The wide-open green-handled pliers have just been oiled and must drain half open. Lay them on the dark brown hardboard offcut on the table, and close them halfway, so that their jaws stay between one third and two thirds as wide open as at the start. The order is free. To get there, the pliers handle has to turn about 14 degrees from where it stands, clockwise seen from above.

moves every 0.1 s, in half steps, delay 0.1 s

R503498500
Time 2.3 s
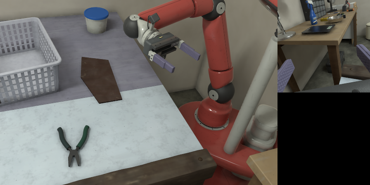C541 R545624424568507427427495432110e580618513

R488502494503504503500
R467508485507512505500
R439516472513520510500
R415522461518528513500
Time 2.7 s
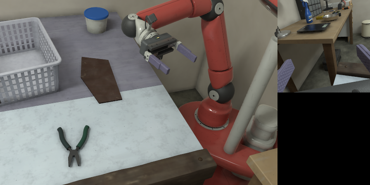C541 R541626422564511424424495436110e578618513

R398528453524534514500
R389530451526538513500
R387532452527538511500
R384534452527540511500
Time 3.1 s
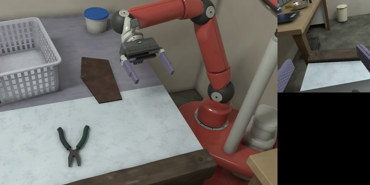C541 R519632412543529415411497454110e570621509

R386536453529540510500
R387536455529538507465
R387540455529538505500
R388542457529538505500
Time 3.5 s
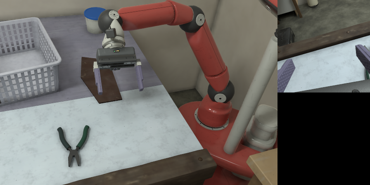C541 R496639403518549415402499478100e559625500

R393542460528536503500
R400540462526534500500
R415536468523530500500
R440528476517522499500
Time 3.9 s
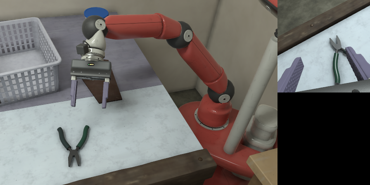C541 R474648394499565424400500502075e548634484

R464514488510514500500
hold
hold
R504498502
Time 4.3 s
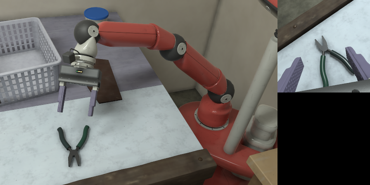C541 R467651392493569428401500510075e542641475

R503500500500500500461
R507514499
R514538499
R522560498
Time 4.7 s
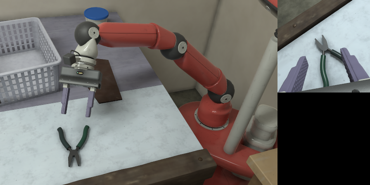C541 R468654391493570428401500510051e543640475

R526576497
R524576498
R514564502
R506548501
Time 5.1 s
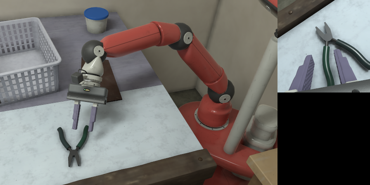C541 R472669391493569428401500510036e548634482

R503540500
R503526500
hold
hold
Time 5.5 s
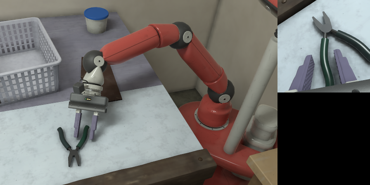C541 R472676391493569428401500510036e548634484

R503498500500500500464
R503498500
hold
hold
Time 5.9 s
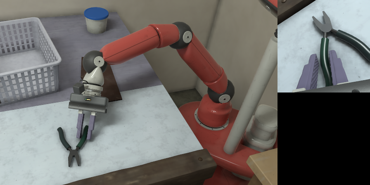C541 R472676391493569428401500510015e548634484

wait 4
R504496502
R504494502
hold
hold
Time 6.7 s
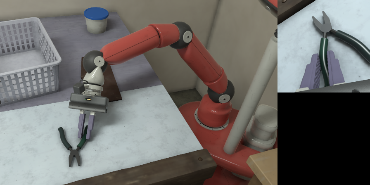C541 R473676391493570429401501510014e548634484

hold
R503470510e501498507
R503446523e506494511
R506432552e517484525
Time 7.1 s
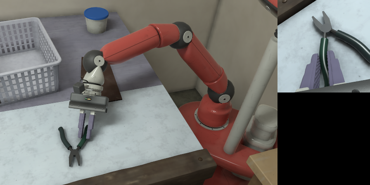C541 R473675391493570429401501510014e548634484

R510440577
R510458605
R512478621
R513492631
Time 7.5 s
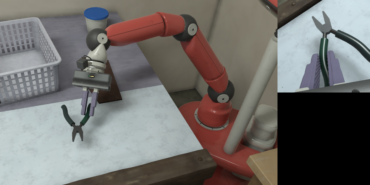C541 R474663406493570429401500510014e553629492

R514494632
R514494630
R514496630
R513502631
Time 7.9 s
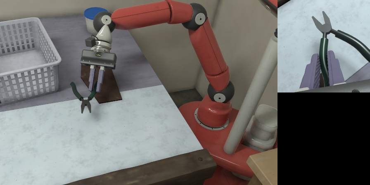C541 R476662433493569428401500510014e563623504

R512508629
R512518624e519500543
R512526614
R509528591
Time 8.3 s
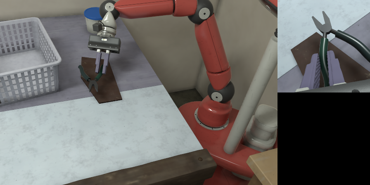C541 R478664459493570428401500510014e569621512

R507522563
R505512532
R503502513
hold
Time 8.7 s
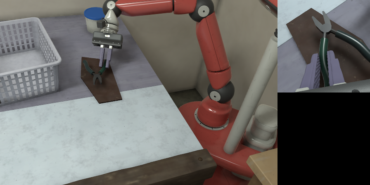C541 R479669473493570428401501510014e571622517

hold
R503506503498500501500
R502514509
R502520512
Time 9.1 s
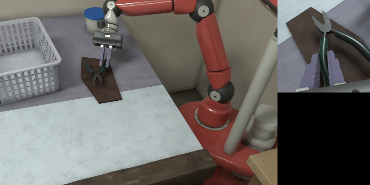C541 R480670473493570429401500510014e571622517

R500518510
R502514506
R503508503
hold
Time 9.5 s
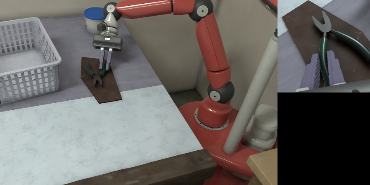C541 R479674475493569428401500510014e570622518

R501498502500500500522
hold
R503498500
hold
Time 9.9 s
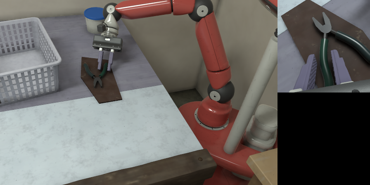C541 R479674475493569428401500510034e570622518

hold
hold
R501484502
R501470502
R500462500501498502500
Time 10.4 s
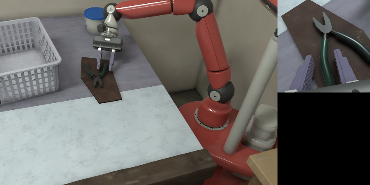C541 R479674475493569428401501510036e570622518

R498464501501496502540
R494470505500492500540
R488476507500486500540
R480486511500480500540
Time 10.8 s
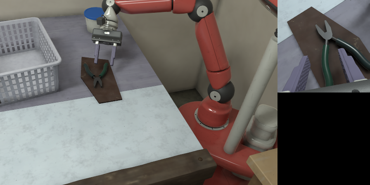C541 R479667475495570429400500507057e569623518

R478494510500476500538
R479504512500476500500
R480508511503478500500
R486512508503484500500
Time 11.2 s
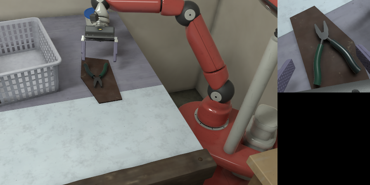C541 R474666478506570429400500492110e558630521

R491516505501488502500
R497526503
R500532500
R503528500
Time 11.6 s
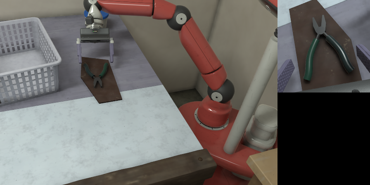C541 R472668479512571431402500483110e552635521

R503518500
R501508502
hold
hold
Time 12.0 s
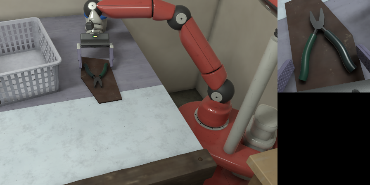C541 R471674479512571431402500483110e552635522

R503498500500500500462
hold
hold
hold
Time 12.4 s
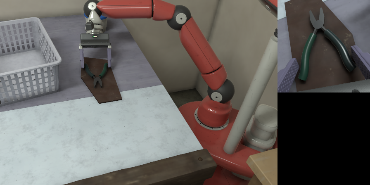C541 R471674479512571431402500483086e552635522

hold
hold
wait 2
R503498500500500500516
hold
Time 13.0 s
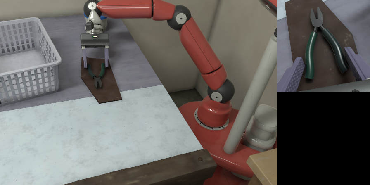C541 R471674479512571431402500483074e552635522

hold
hold
R501486502500500500522
R501466502
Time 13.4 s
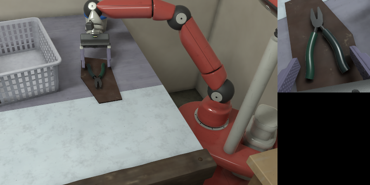C541 R472674479512571431402500483095e552635522

R503442500
R503420500
R502416499
R503426500
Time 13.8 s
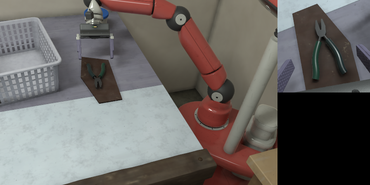C541 R472661479512571431401500483110e551635520

R503450500
R503476500
hold
hold
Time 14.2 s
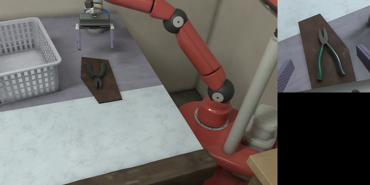C541 R472653479512571431401500483110e548637517

hold
hold
hold
hold
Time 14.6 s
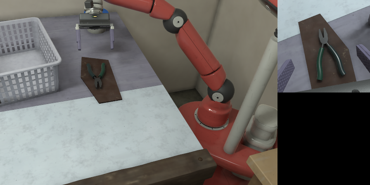C541 R472653479512571431402500483110e548637517

hold
hold
hold
hold
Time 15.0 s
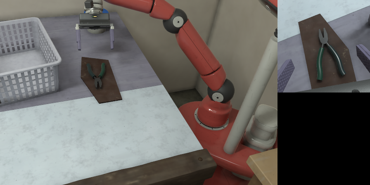C541 R472653479512571431402500483110e548637517

done
